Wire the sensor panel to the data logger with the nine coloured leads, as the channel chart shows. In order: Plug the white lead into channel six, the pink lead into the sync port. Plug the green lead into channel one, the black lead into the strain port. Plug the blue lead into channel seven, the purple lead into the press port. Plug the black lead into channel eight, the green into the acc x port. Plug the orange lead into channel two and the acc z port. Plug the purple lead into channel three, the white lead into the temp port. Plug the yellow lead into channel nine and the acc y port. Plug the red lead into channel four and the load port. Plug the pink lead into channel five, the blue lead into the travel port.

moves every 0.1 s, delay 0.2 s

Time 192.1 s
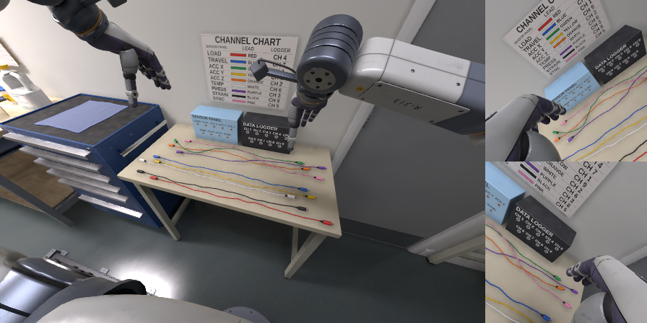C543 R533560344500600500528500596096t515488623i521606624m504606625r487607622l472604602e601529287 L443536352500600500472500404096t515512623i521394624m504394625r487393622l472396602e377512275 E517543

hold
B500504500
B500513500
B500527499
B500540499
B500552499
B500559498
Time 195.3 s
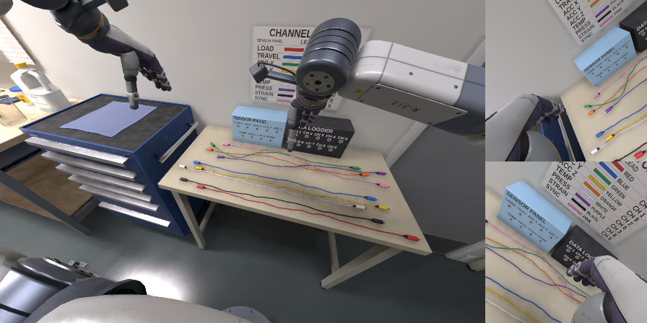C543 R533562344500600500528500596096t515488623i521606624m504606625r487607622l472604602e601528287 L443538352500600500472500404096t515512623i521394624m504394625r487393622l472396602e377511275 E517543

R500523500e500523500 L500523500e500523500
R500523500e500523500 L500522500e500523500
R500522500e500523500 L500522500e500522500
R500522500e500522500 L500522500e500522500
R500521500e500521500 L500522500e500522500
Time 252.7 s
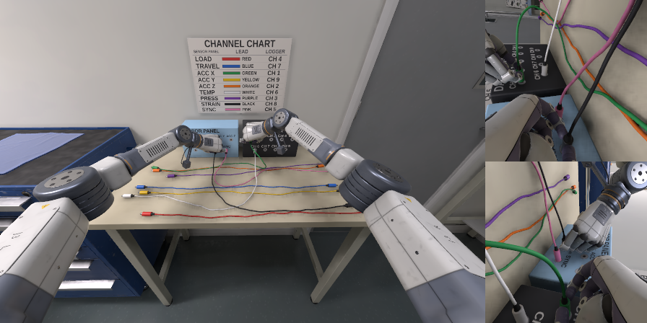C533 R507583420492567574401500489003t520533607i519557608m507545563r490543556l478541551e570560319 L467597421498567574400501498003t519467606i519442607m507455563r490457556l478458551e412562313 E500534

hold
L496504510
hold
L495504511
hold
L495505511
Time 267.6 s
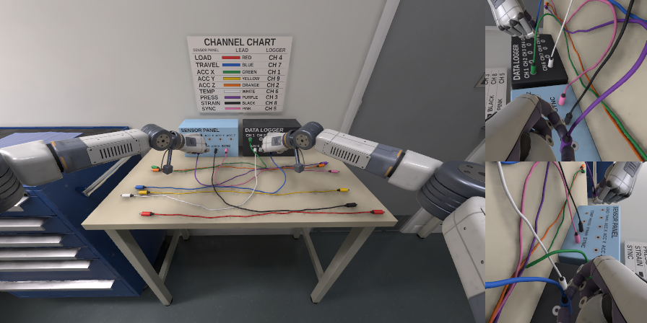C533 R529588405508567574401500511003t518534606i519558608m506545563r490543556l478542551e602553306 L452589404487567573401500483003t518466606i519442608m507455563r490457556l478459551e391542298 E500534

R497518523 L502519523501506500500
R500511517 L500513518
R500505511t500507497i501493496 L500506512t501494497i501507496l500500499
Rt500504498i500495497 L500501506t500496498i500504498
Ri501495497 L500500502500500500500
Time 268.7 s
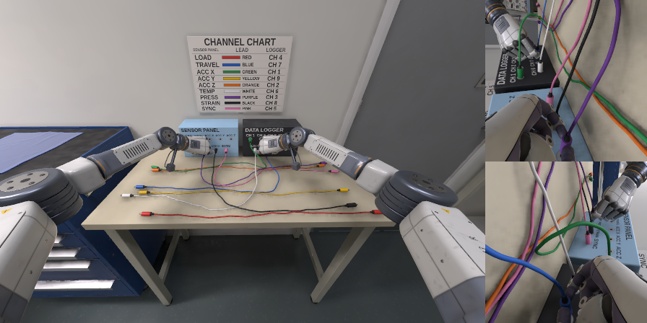C533 R526596416499567574400500499003t518533606i518558608m506545564r490543556l478542551e589563312 L455597415499567574400500498003t518466606i518442608m507455563r490457557l478458552e400559306 E500534

R500500500
hold
hold
hold
R501500503499498500500t501505497m500499500r500500501l500499501 L500500503499501500500t500495498i501505497m500500501r500501500l501500500
R502500506498497500500t501508496i502492495 L500500506498502500500t501492496i502508495
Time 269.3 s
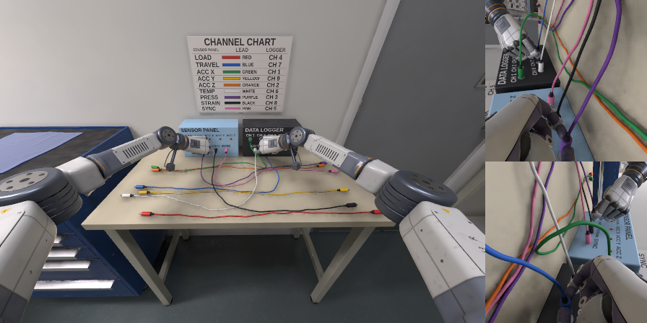C533 R526596416499567574400500499003t518533606i518558608m506545564r490543556l478542551e589564312 L455597415499567574400500498003t518466606i518442608m507455563r490457557l478458552e400558307 E500534

R502500507498498500500t501509496i502491495 L501501507498502500500t501491496i502509495
R501500507m500500499r500501499l500501499 L501501506m500500499r500500499
R501500506 L500500505l500500499
R501500506 L498500506r500499499
R501501507t501511494i501489494 L498501507t501490495i502510495
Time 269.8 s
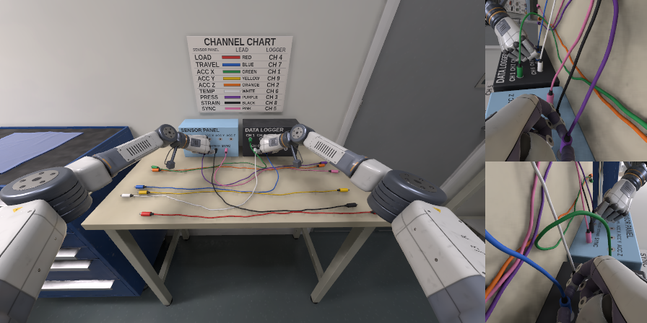C533 R527597419497569573400500496003t518534606i520558608m506544564r490543557l478541552e586564313 L455597417500569573400500501003t518466606i519442608m507455564r490458557l478458552e404559308 E500534

R501502508t501513493i501487493 L498502508t501488494i502512494
R502502508t501515492i502486492 L498502508t501486492i502514492
R502503508t501517491i502484490 L499502508t501484492i501515491
R501503508t501518490i501482489 L499502508t501482491i501517490
R502503508t500519489i504481488 L498502508t501481489i504519488
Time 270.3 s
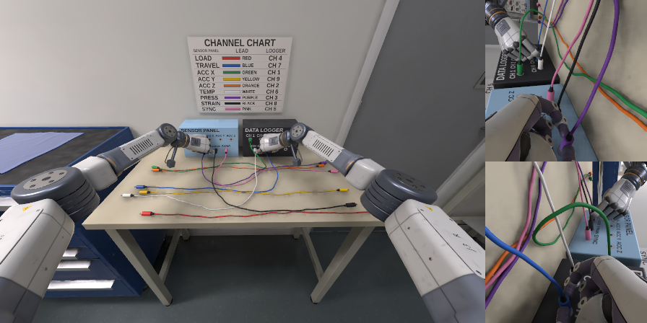C533 R527596421497569573400500496002t519534606i521558608m506545563r490543556l478542551e583565315 L454597420501569573400500501002t519466606i521442608m507455563r490457556l478458551e407560311 E500534

R503503509t500519489 L497503509
hold
R503504510 L497504510t499481489
hold
R502504510 L497504509
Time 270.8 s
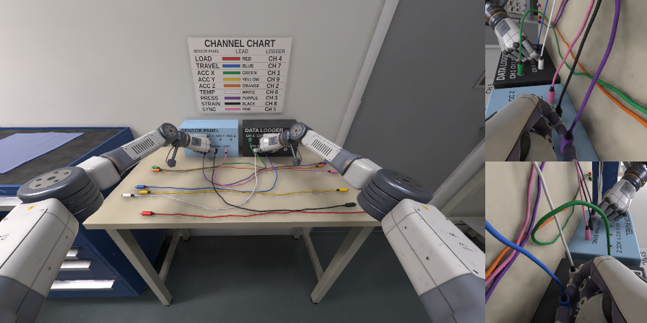C533 R527596422497569573400500496002t520534606i519558608m506545563r490543556l478542551e581565316 L455597421501569573400500501002t520466606i519442608m507455563r490457556l478458551e408561312 E500534

L497503508
R503504508 L497504509
R503504509
R503504510 L497505510
R503504511
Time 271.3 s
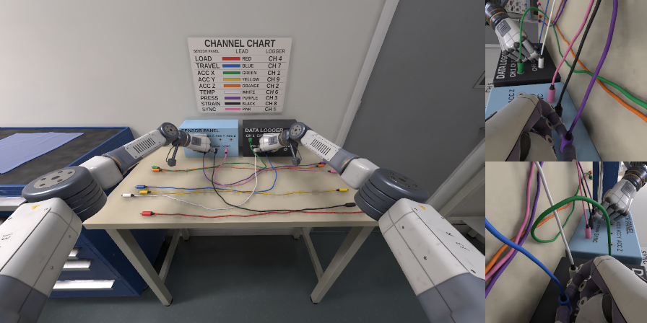C533 R527596423497569573400500496002t520534606i519558608m506545563r490543556l478542551e580565317 L455597422501569573400500501002t520466606i518442608m507455563r490457556l478458551e409561313 E500534

L496505511
R503505512 L496505512
R504505512 L496505513
R504505513
L496506513
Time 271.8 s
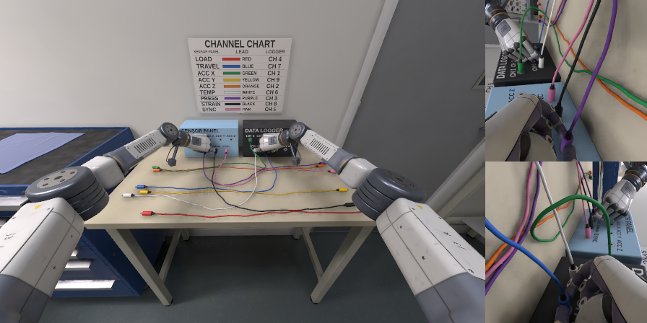C533 R527596424497569573400500495003t521534606i519558608m506545563r490543556l478542551e578565318 L455597423501569573400500501002t520466606i518442608m507455563r490457556l478458551e410561313 E500534

R504505514 L496506514
R504506514
hold
R503504509 L497504509
R501502504 L499503504e494493498
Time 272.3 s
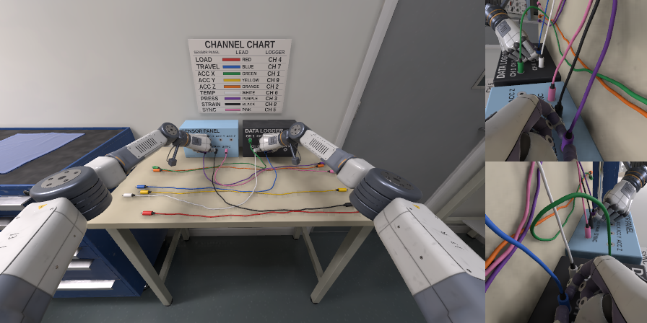C533 R527596425496568573400500495002t521534606i519558608m506545563r490543556l478542550e577565318 L455597424501568573400500502002t521466606i518442608m507455563r490457556l478459550e411562314 E500534

R501502503 L499503503
R501502503 L499502503
R501502503
hold
hold
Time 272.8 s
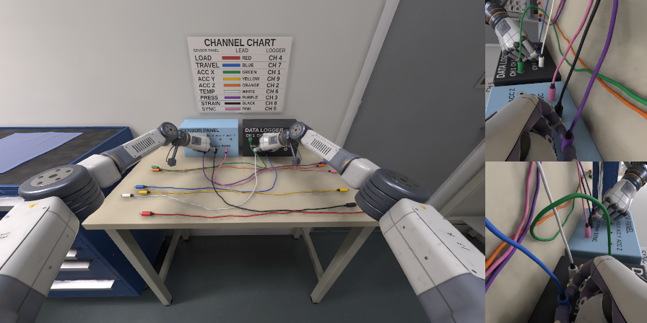C533 R527596423497568573400500496002t521534606i519558608m506545563r490543556l478542550e580565316 L455596422501568573400500501002t521466606i518442608m507455563r490457556l478459550e409559312 E500534

R500502501 L500502500
R500501499e504495500 L501501497
R500501498
Lt500482489i504517488
R500501499t500516491i503485490 Lt501480488i504518487
Rt500516491
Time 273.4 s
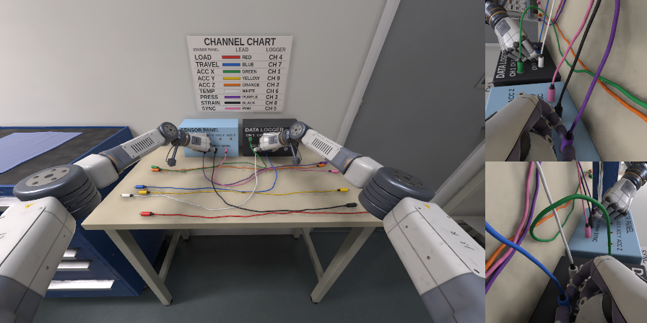C533 R527596422497568573400500496002t520534607i519558609m506545563r490543556l478542551e582563315 L455596420500568573400500500002t519466607i518442609m507455563r490457556l478459551e408559310 E500534

Rt500518489i503483488
Rt500509496i502491495 Lt500490494i502510494
R500500501t501500500i500499500 L501501499t500501500i500501500
Rt500498500i499502500 L501500500t500502500i500498500
Rt500496500i499505500 Lt500504500i499495500
R500496498t499493500i499509499m500499503r500499502l500499501 L500498499t500507500i499491499m500501503r500501502l500501501
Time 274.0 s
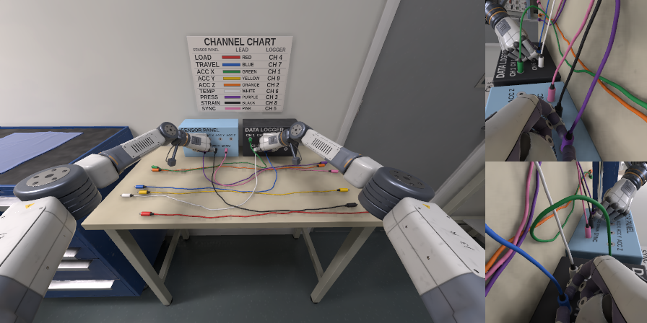C533 R527596422497569573400500496003t519534607i519558609m506545563r490543556l478542551e581563315 L455596421500569573400500500003t519466607i518442609m507455563r490457556l478459551e408559310 E500534

R500490493t498493500m500500506r500498505l501497503 L500494495t499507500i499493499m500501506r500500504l501502505
R501482484500502500500t498498500i499504499m500500507r500499504l501498506 L499487489t499503500i500497499r500501504l500501504
R501477471500506499500m500500506r500498506l501499504 L500481481500499500500t499499500m500500506r500503504l501502504
R506478463500512499500t499502500i500499500m500499505r500499505l500500503 L499480475499496500500t499497500m499500506r500503504l500501504
R512486460500516500500m500499504l500500502 L496483473499491499500r500500503l501501504
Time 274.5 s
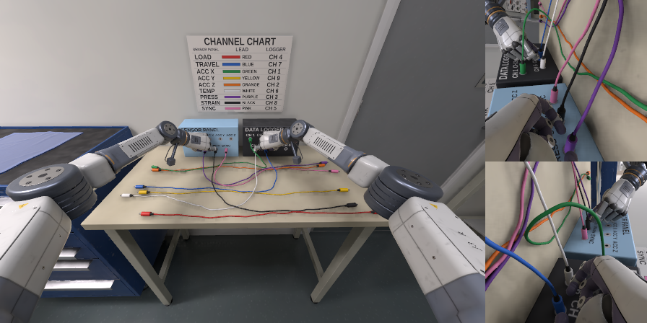C533 R527593419498569573400500497015t518526607i517567608m506544568r490542560l478540554e585561314 L455594418500569573400500500014t519474607i517434608m507457568r490457559l478460554e405557309 E500534

R520494462500519501500t500501500m500500503e538470476 L490489476498488499500r500499503l500499503e474472480
R524498464499519501500r500500502l500500502 L482494481498487498500m500500501r500500502l501500502
R528500466499520500500 L476497486498487498500r500500502l500500501
R529501468500520500500 L471499490498487499500r500501501
R530501470500520500500l501500501 L471500493498487499500r500500501
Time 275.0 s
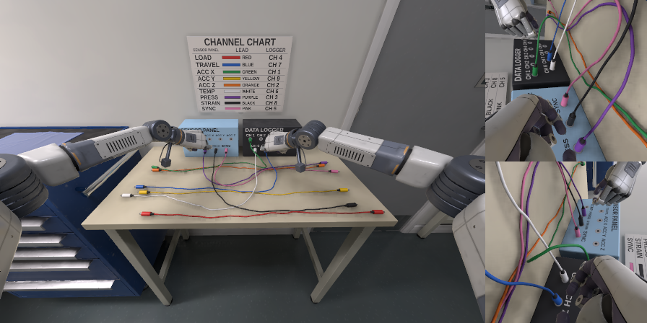C533 R534587401517568571403501523012t517528607i517566608m506543574r490541565l478540558e605548303 L451587407491570571401501486011t518471607i518434608m506457574r490459564l479461559e393546301 E500534

R531501470500520500500 L470501495497486499500e491484488
R532501470500520500500 L470501496498486499500e493485490
R531501470500520500500 L470501497498486499500e494486490
R531502470500520500500 L470503497498487499500e494490491
R531503469500521499500 L470503497498487499500
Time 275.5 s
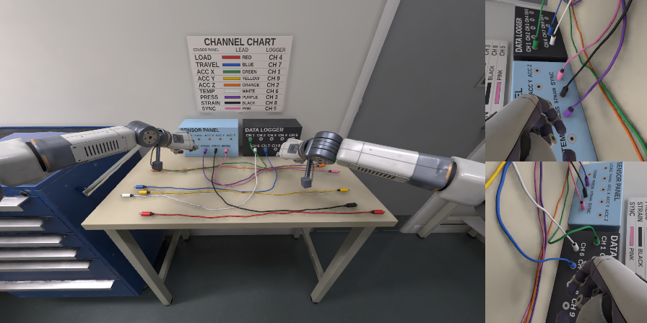C533 R550587385540568562416500553011t517529607i517566608m506544574r490541566l479540559e617548293 L436587403476573565407502463011t518471607i518434608m506457574r490459566l478461559e387539294 E500534

R531504469500521499500 L469504497498486499500
R531505470499520500500 L470504498498486499500
R531505470499520500500 L471506498497487499500
R531507470499520499500 L471506498497487499500e494505495
R530508470500520499500e508500489 L471506498498487499500e494507496
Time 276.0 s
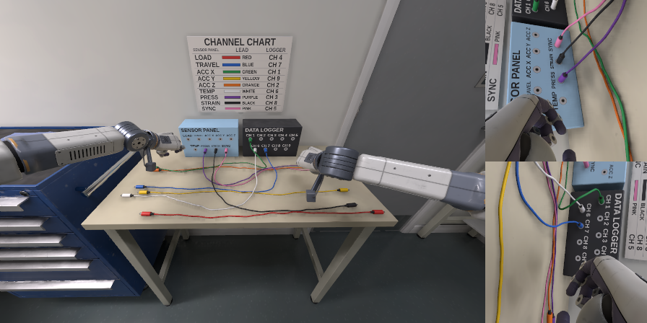C533 R566588370558568546438500579011t517529607i517566608m506544574r490541566l479540559e624550285 L421589401464575555418503443011t518471607i518434608m506457574r490459566l478461559e384536290 E500534

R530509470499520499500 L470508499498486500500
R530509470499520499500 L470509499498486500500
R531511471499520499500 L471510499498486499500
R528511474500518500500 L475509499499488499500
R522509479500515500500 L480507500499490500500
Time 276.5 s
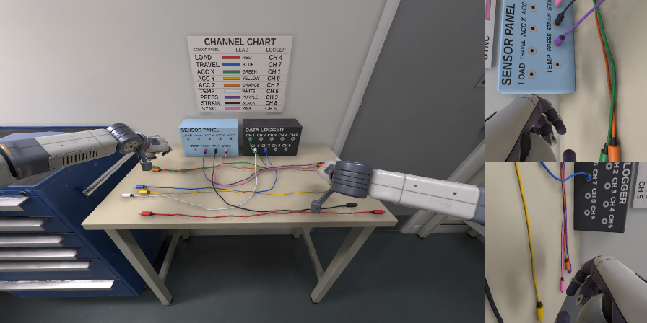C533 R582592354570567524468500595011t517529607i517566608m506544574r490541566l479540559e628551279 L406593400454578543433501426011t518471607i518434608m506457574r490459566l478461559e381538288 E500534

R514505486499510499500 L487504500499494500500
hold
hold
R499500500500500500500
hold
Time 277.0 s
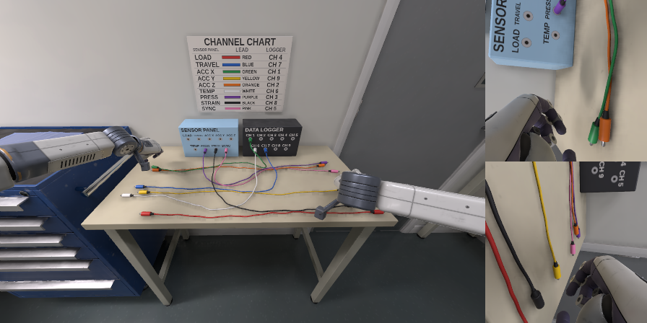C533 R592595345574567508488500599011t517529607i517566608m506544574r490541566l479540559e631553275 L397596399450579535444501417011t518471607i518434608m506457574r490459566l478461559e381539288 E500534

R500500500 L500500500
hold
L500501500
Le497510500
Le495518500
Le494523499
Le495520498
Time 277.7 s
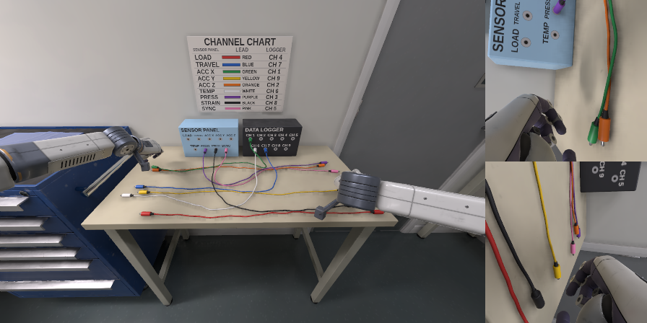C533 R592595345574567508488500599011t517529607i517566608m506544574r490541566l479540559e631553275 L397596399450579535444500417011t518471607i518434608m506457574r490459566l478461559e380540288 E500534

Le496519498
Le497520499
Le498521500
Le498519499
hold
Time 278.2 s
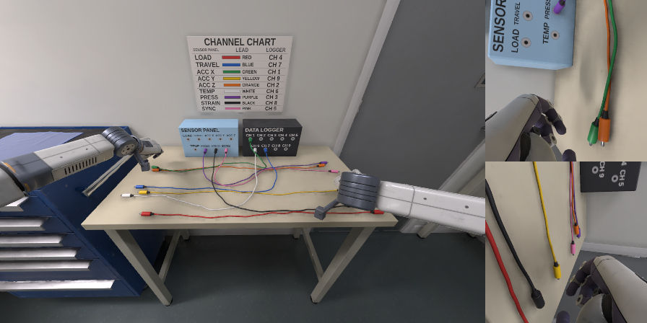C533 R592595345574567508488500599011t517529607i517566608m506544574r490541566l479540559e631553275 L397596399450579535444500417011t518471607i518434608m506457574r490459566l478461559e378551287 E500534

hold
hold
hold
R500505500 L502502500499501503500
R501510500 L504504500499503506500
R501516500500499500500 L507508500498505511500
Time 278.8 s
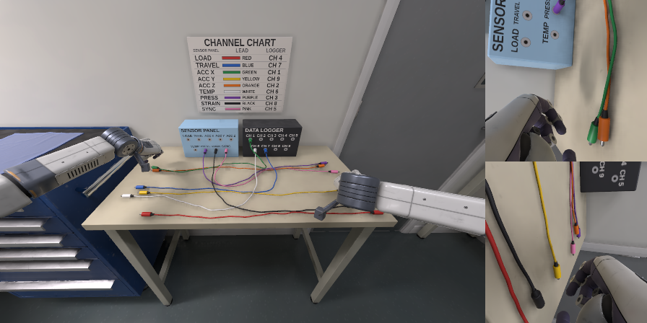C533 R592596345574567508488500599011t517529607i517566608m506544574r490541566l479540559e631553275 L397596399450579535444500417011t518471607i518434608m506457574r490459566l478461559e378556287 E500534

R502519501 L508511499497507513500
R501518500 L507514499496508515500
R500515500 L505514499497507514500
R500512500 L504514500498505510500
R500510500 L502513499499503506500
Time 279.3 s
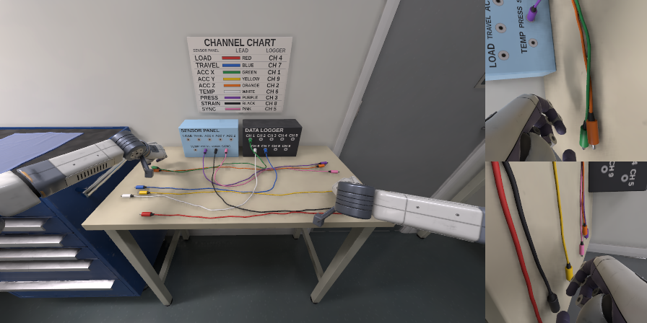C533 R592603345574567509488500599011t517529607i517566608m506544574r490541566l479540559e631556275 L399600399440571537438487423011t518471607i518434608m506457574r490459566l478461559e380556289 E500534

R500507500 L501510500
R500504500 L500507500
L500503500
hold
hold
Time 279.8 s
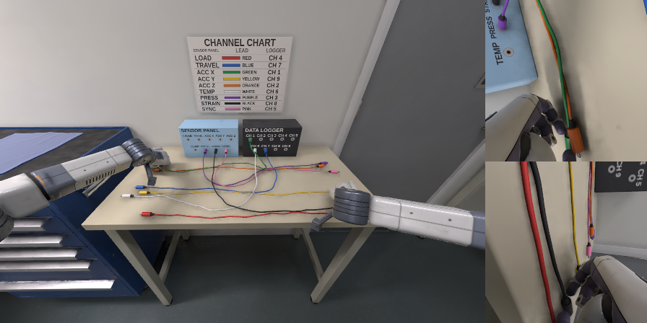C533 R592607345574567509488500599011t517528606i517566608m506544574r490541566l479540559e630557276 L400605399435565538436479426011t518471607i518434608m506457574r490459566l478461559e381558291 E500534

hold
Lt500500499
Rt501500500 L498500501502498498500
L495500502507494495500
Ri500499499 L492502503510492492500
